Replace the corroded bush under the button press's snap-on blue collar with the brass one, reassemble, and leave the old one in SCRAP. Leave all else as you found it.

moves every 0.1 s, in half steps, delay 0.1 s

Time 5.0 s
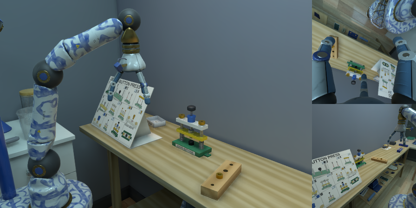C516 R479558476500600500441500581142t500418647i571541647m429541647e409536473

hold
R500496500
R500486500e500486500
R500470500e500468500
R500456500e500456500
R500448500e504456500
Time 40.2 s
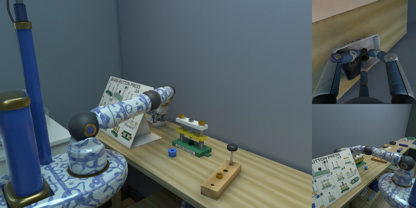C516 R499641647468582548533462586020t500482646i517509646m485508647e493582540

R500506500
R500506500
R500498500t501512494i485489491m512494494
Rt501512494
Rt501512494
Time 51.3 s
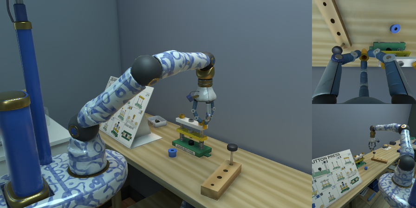C516 R549597521500600499486501599019t500484646i515509647m484509646e494534462

R478486611
R480486610t500513494i484490491m514491492
R482492606t500514493i482489489m516490491
R482500602t500516493i480488488m518489490e519518573
R485516582
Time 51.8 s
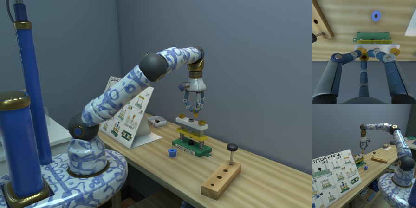C516 R544595547500600500486501599019t500484646i515509647m484509646e498535478

R487528560t500513494i483490491m515491492
R492530532t500512495i485490492m513492493
R496524514t500513493i483489490m515491491
R501514503t500511495i486491492m512492494
hold
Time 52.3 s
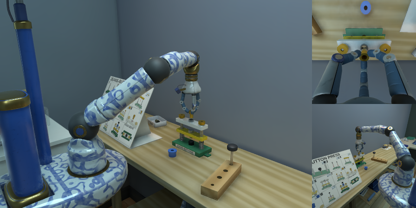C516 R542601558500600500486500599019t500484647i515509647m484509646e501539488

hold
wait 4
R498500499t500517491i479487487m520488488
R498502496t500522488i473483481m526485483
R498504496t500522487i473483480m526485482
R498504496
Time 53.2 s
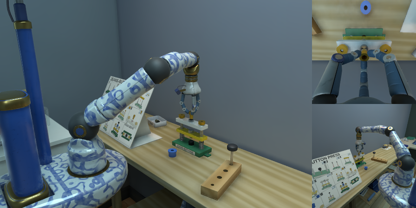C516 R542601558500600500486500599019t500484647i515509647m484509646e501539488

R498506499
R500508500
R500510500
R500510500
R500512500
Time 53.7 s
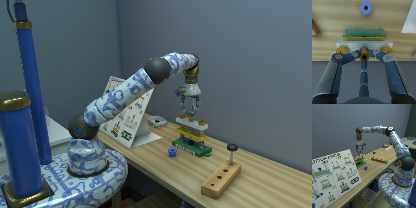C516 R541604557500600500486500599018t500484646i515509646m484509646e501539487

R500512500t500523487i471483479m527483481
R500514500t500526484i468481475m530481477
R500514500t500528482i465479471m533480473
R500516500t500529480i464478469m535480471
R500516500
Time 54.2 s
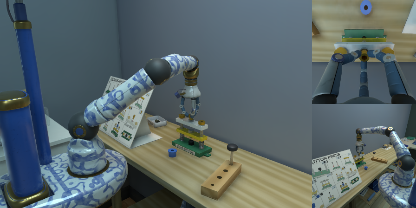C516 R541606557500600500486500599018t500484646i514509646m484509645e501540487

R500516500t500529481m534480472
R500514500
R500514500
R500514500
R500516500
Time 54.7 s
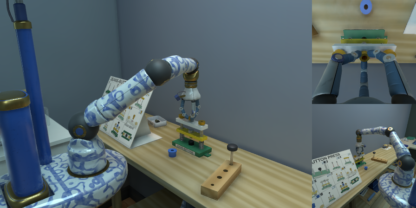C516 R541609557501600500486500599018t500485646i514509646m484509645e502541487

R500518500
R500522500
R500526500e508514498
R502526501
R502500501
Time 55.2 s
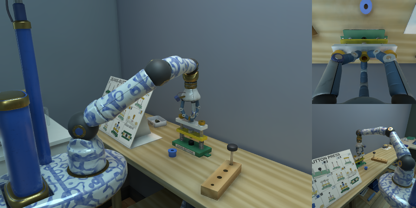C516 R541609557501600501486500599018t500485645i514509646m484509645e502541487

hold
R502504501
hold
hold
hold
R500502500t500516492i480488488m520489489
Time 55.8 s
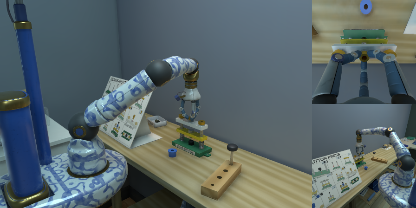C516 R541609558500600500486500599018t500485646i514509646m484509645e502541487

R500500500t500499500i499500500m501500500
Ri501500500m499500500
R500500500t500499500i501500500m499500500
Rt500499499i501501499m499500499
R501498498t500498499i501501499m499501499
R501484498t500490500i508504500m492505500
R498466499t500484501i515508500m486508501
R486448492t500484501i515508500m487508501
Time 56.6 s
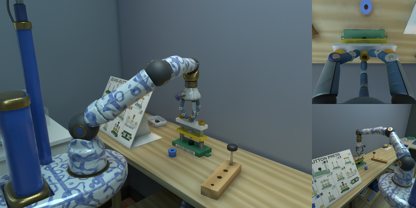C516 R542606557500600500486500599033t500476646i520513646m477513646e501540487

R472444480i509505500m493504500
R446464462
R427496448
R421530445
R428558449e476480440
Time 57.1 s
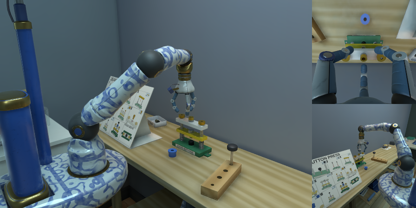C516 R531598550501600500486500599058t500463647i532519646m468518646e494531478

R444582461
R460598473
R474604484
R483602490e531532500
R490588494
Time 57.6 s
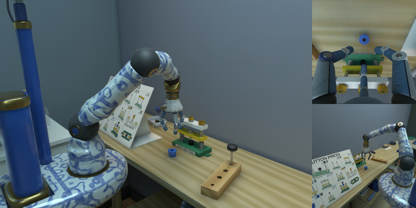C516 R518620541501600500486501599058t500463647i532519646m468518646e492530470

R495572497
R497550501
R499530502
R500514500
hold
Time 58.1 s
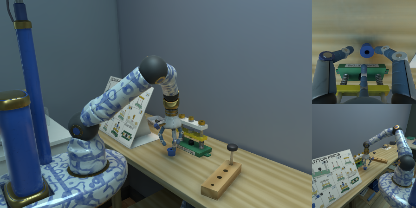C516 R517637541500600500486500599058t500463647i532519646m468518646e498536472

hold
hold
hold
R500484500
R500466500
R500442504
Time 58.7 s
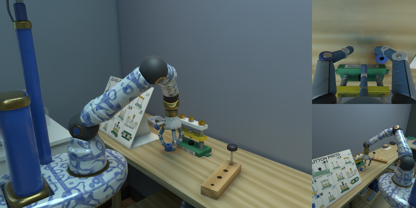C516 R517635540501600500486500599058t500463647i532519646m468518646e497534471

R498422511e477476491
R495408520
R494404529
R489408540501500503500
R487424548
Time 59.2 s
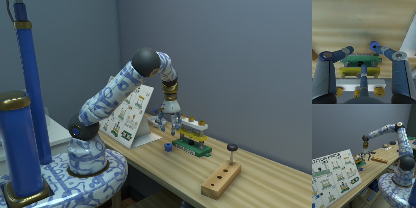C516 R516616544501600500486500599058t500463647i532519646m468518646e491528471

R488464547
R491510541e518514532
R495558527e529528525
R497590512500498500500e532534520
R498598503e531534514
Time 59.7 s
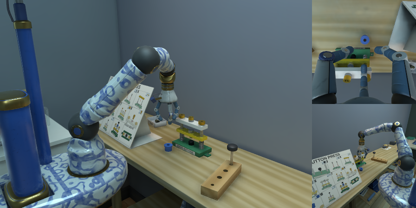C516 R513612555500600500486500599058t500463647i532519646m468518646e493529479

R498594499e529534513
R498580499
R498564499
R498544499
R501528498
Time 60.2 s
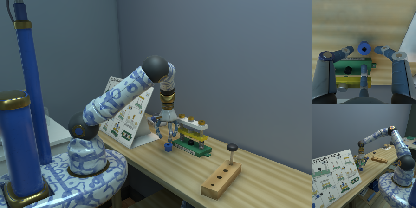C516 R513634555499600500485500599058t500463647i532519646m468518646e500537483

R500512500
hold
hold
hold
hold
R500510500t500505500i497497500m503498500
